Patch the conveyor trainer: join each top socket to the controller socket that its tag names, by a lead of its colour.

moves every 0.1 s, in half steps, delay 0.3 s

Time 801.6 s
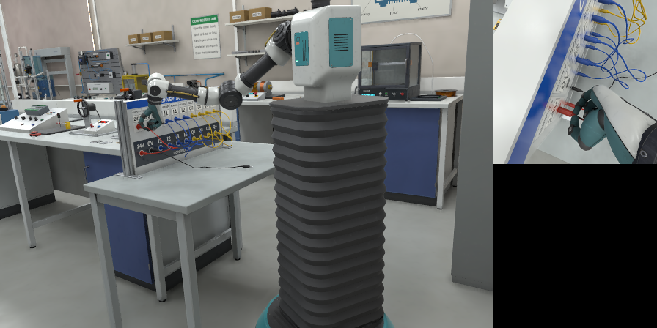C514 R383568695433571480546561564000t518538605i519553607m507545563r490542556l478542551e483534679

Rt502513492i503487491m500500501r500500501l500500501
R504496495t501505497i501496496m500499505r500499504
Rt500496501i499507499m500499507r500498507l501498505
R504494495t500492503i499510501m500499509r500498508l501498507
R505492497t499491503i499510501
R509490502t499494500m499500505r500499503l500499504
R513484506t499499499i499502500r500500502l500500502
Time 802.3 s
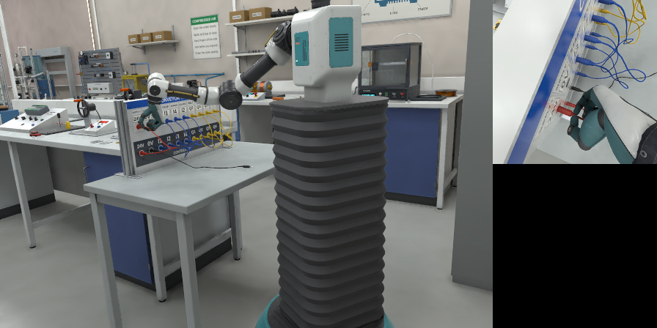C514 R383567694433571480546561564000t518537605i519556606m507544568r490541561l478540554e483534679

R518478509r500500501
R524474502501496498500i500499500
R533474491507488495500
R542470480512480489500
R552464470515472484500
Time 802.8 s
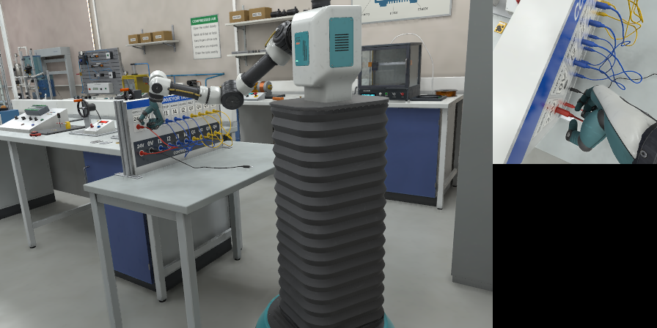C514 R385565695433571480546561564008t517530607i518564608m506543574r490540566l478539559e484534681

R557464464515466484500
R557470461513462484500
R553484466508460483500
R546494468504460483500
R543506473502460481500
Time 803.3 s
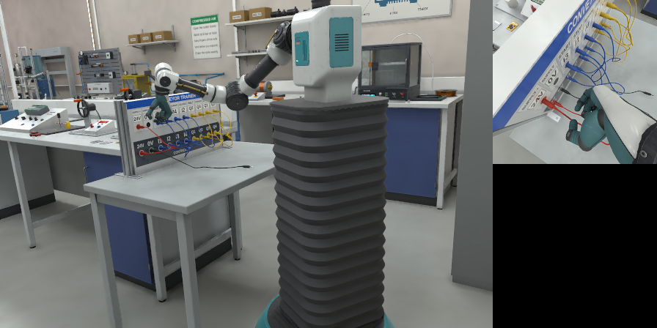C514 R395559690443579476538551577008t517531607i518564608m506543574r490540566l478539559e489536686

R539514477499460482500
R537518483498460480500
R535520485495462481500
R534522484494462482500
R534524484492462481500
